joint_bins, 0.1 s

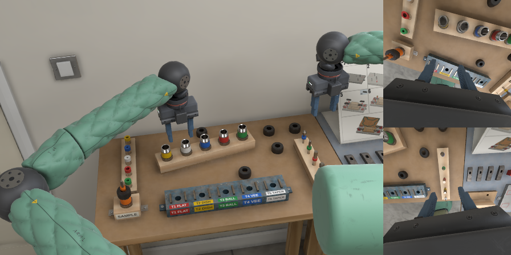R joints 127 57 -124 112 -73 81 -131, 711 -339 240, 0 0 -100, -2 -100 0, 52. L joints 95 34 -89 96 -86 93 -119, 810 89 201, -1 0 -100, -3 -100 0, 53. Torso joints 612. Base. Camera -167 324 1041, 75 -21 -63, -32 -95 -7

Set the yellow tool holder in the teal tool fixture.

123 119 129 121 129 124 129 122 126 126 127 120 126 126 121 123 127 128 128 128
